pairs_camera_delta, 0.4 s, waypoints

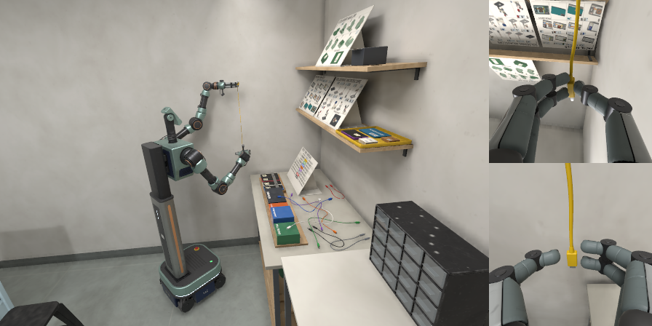R -16 -95 2237, -7 -20 98, 99 -11 5, 24, tips 0 -21 129, 12 20 131, -12 20 131. L -63 -625 2028, 100 -4 -7, 6 -36 93, 3, tips 0 12 145, 12 -9 147, -12 -8 146. Base. Camera 1800, -8 -93 -35

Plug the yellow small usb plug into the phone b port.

R: position x=+0 y=-1 z=+5 rotation rx=+0.1 ry=+0.4 rz=+0.5 grip=-1 thumb thumb_x=+0 thumb_y=+0 thumb_z=+0 index index_x=+0 index_y=+0 index_z=+0 middle middle_x=+0 middle_y=+0 middle_z=+0 | L: position x=+1 y=+0 z=+1 grip=-3 thumb thumb_x=+0 thumb_y=-12 thumb_z=-5 index index_x=+0 index_y=+10 index_z=-4 middle middle_x=+0 middle_y=+10 middle_z=-4 | base forward=+0 left=+0 turn_left=+0.1
